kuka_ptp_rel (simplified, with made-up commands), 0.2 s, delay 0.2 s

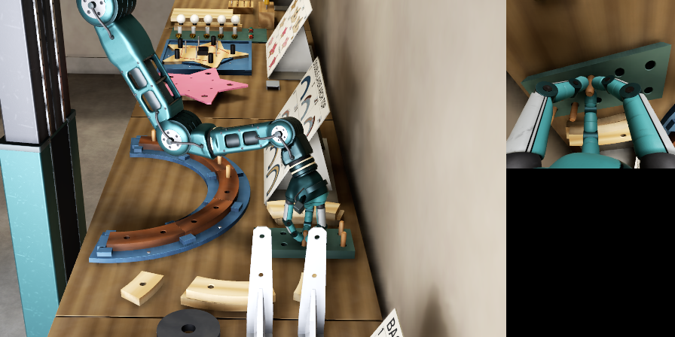R joints 13 25 84 -16 -71 -156, 560 -142 899, 0 0 -100, -80 60 -1, 8, tips 0 -12 152, 9 5 153, -12 7 152. Torso joints 743. Base. Camera 635 -1575 1788, -12 88 -45, 99 15 2

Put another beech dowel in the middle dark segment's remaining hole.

PTP_REL {A1 -1.56, A2 -1.73, A3 8.84, A4 -0.43, A5 -7.10, A6 -0.81}
GRIP(0.0)
